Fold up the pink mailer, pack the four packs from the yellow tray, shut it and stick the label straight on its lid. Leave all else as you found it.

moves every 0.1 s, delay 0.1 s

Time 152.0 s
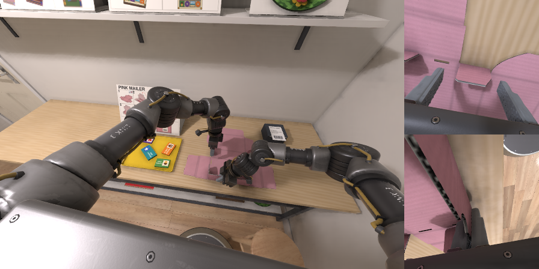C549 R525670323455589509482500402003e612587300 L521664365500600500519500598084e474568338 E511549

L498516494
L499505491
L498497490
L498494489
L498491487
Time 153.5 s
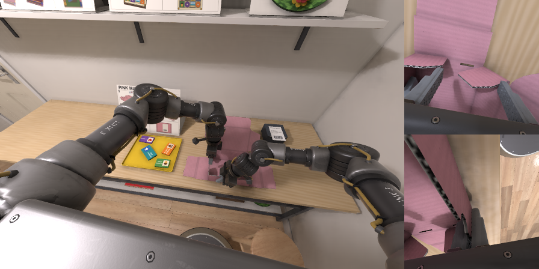C549 R525670322455589507483499401003e612587300 L518659352500600502518498598085e464564342 E511549

L498500480
L497502476
L496504477
L496506481
L497507486498500500485
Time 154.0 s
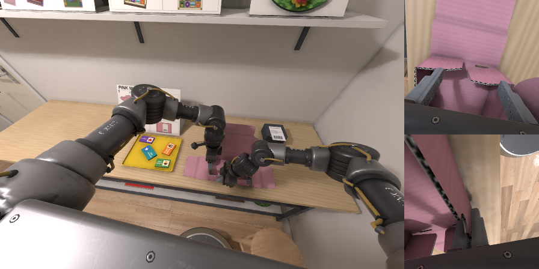C549 R525670322455589507483499401003e612587300 L517659343500600502518498598085e462566342 E511549

L498508493
L499510496
L499510502
hold
hold
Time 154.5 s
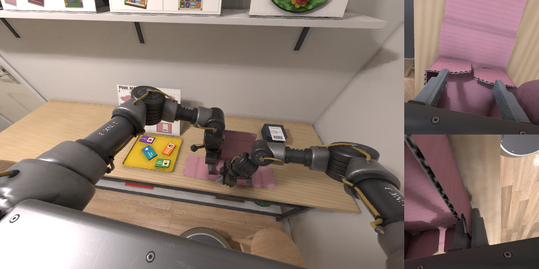C549 R525670323455589507483499401003e612587301 L517659342500600500518500598070e461566343 E511549

hold
hold
R500501503501501499521
hold
hold
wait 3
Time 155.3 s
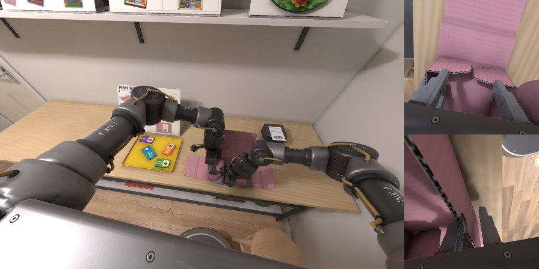C549 R525670323455589508482500402024e612587301 L517659342500600501518499598069e461566343 E511549

R503495501
R508485501e510486501
R515472501e518477500
R522461500e524468498
R530461500502496498540
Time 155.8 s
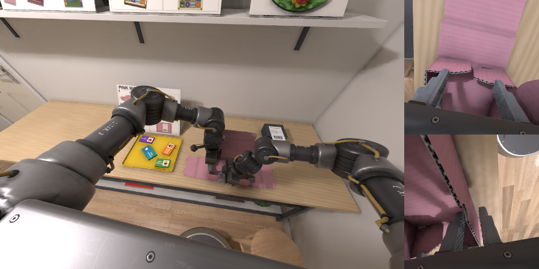C549 R529662323455589508482500402024e618579301 L517659342500600501518499598069e461566343 E511549

R539471501506488494540
R546484502509480490540
R550494503511475488534
R552500504513473487500
R554501505514473486500e523482484
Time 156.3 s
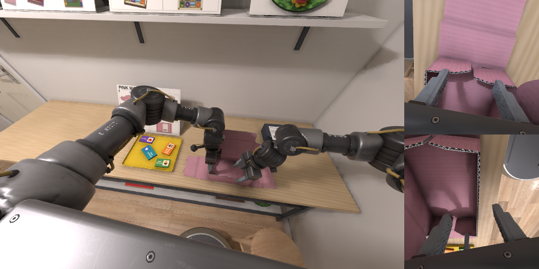C549 R551651322466593510513515402076e631565295 L517659342500600501518499598069e461566343 E511549

R554501504514473486500e523482482
R553501504514473486500
R553503504513473486500
R555505504512473485500
R555509504510473484500
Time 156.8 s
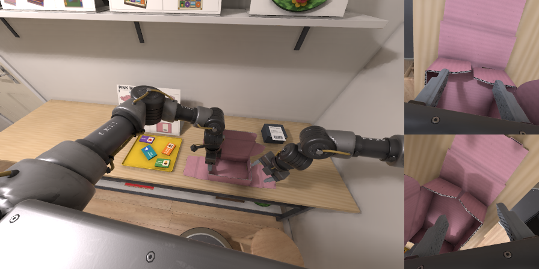C549 R579651323482596521561528426076e643559283 L517659342500600501518499598069e461566343 E511549

R556515504508473482500e516498479
R555518504506473481500
R557519505506472481500
R552522503505475483500
R543527503505480486500
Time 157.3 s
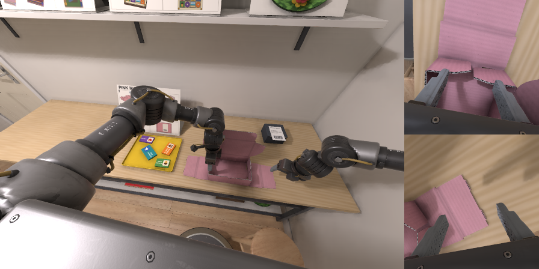C549 R607659324500596530594510467076e651561272 L517659342500600501518499598069e461566342 E511549

R527530503503486491500
R512529502
R502523502501498499500e496511503
R499515501e496507504
R499508502e498504502
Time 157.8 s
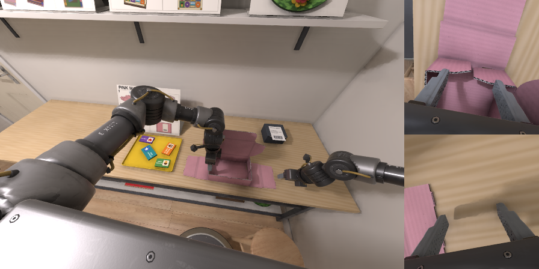C549 R617672325505594534599500484076e650567270 L517659342500600501518499598069e461566342 E511549

hold
hold
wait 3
R500501502
R500502503
hold
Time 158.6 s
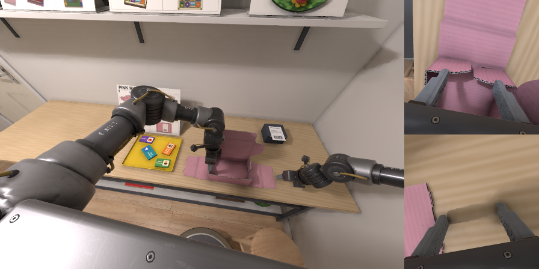C549 R617673325505594534599501483076e650568270 L517659342500600501518499598069e461566343 E511549

hold
hold
R495502502
R491502502
R489502503
R490501503
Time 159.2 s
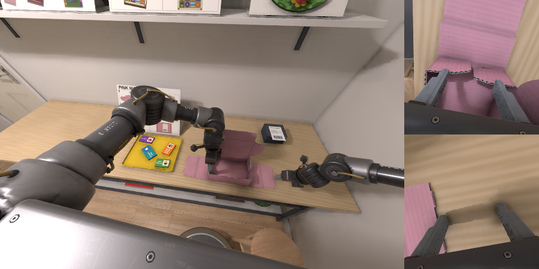C549 R614674325505594534599500483076e649568272 L517659342500600501518499598069e461566343 E511549

R491497503499500500500
R493493502
R491486503
R488482504
R484478505
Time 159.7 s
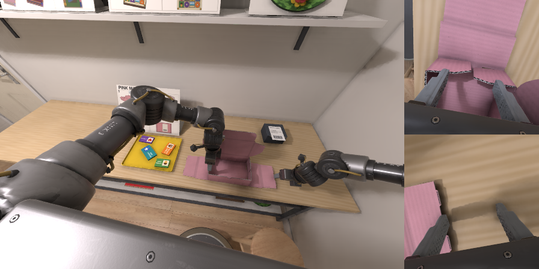C549 R612670326507594533598499483074e648566274 L516659342500600501519499598069e461566343 E511549

R481476505
R476475506
R477478507501500501500
R499491508502500500500
R524504509504500500500e511501482
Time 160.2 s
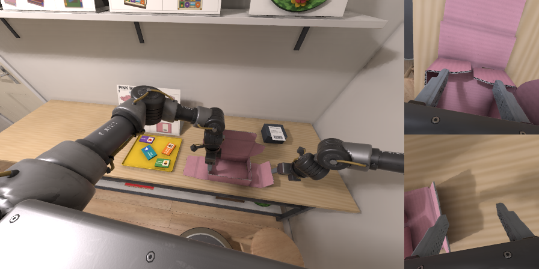C549 R604658327506594534599500483076e647560277 L517659342500600501519499598069e462566343 E511549

R537518509505500500500e515508475
R534526512507500499500
R521530513506500499500
R508527512505500499500
R501517507
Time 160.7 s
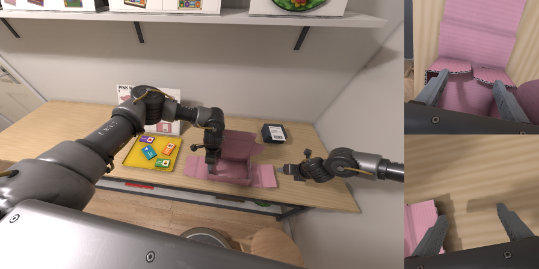C549 R617668332507590542599500483076e650567270 L516659342500600501519499598069e461566343 E511549

R499507503502500500500
hold
hold
hold
R496503502 L499509500
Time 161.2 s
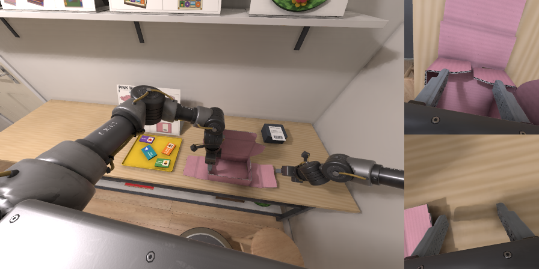C549 R618671333507589545599500483076e650569270 L517659342500600501518499598069e461566343 E511549

R492504503 L499509498499499500500
R491501503
R494496502
R495491501 L499509499500499500500
R494488502
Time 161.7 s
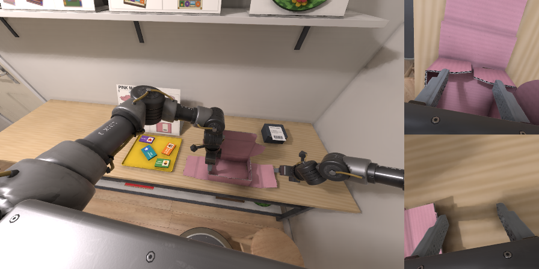C549 R614670334508589545599500483076e649569271 L516659341500600500518500598069e461566342 E511549

R489484503500500502500
R483482504501500505500
R476484505502500511500
R471490506502500518500
R468495506503500524500e507506485
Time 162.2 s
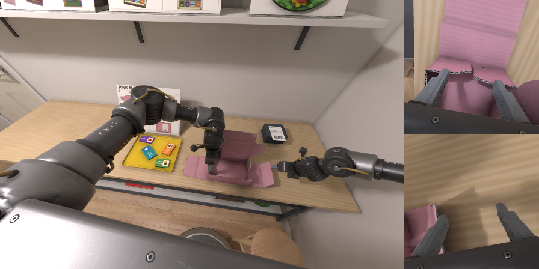C549 R605662335495588547597515483076e651566269 L517659341500600500518500598069e461566342 E511549

R466499507504500528500e507511483
R465499507505500530500e505517483
R464498507506500531500e502522485
R462498508506500530500
R459497508505500526485
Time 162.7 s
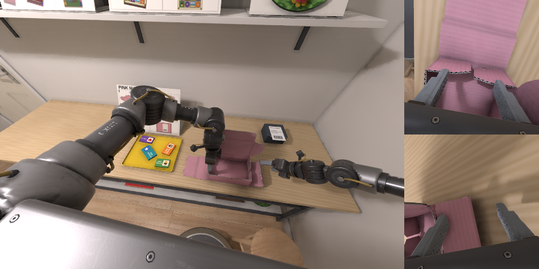C549 R587661339453570554577562486076e652575262 L516659341500600500518500598071e461566342 E511549

R456493508503500517500
R456490508501500505487
R458497507497499488500
R461507505494498474492e471490553
R472515503493498467500e460486563
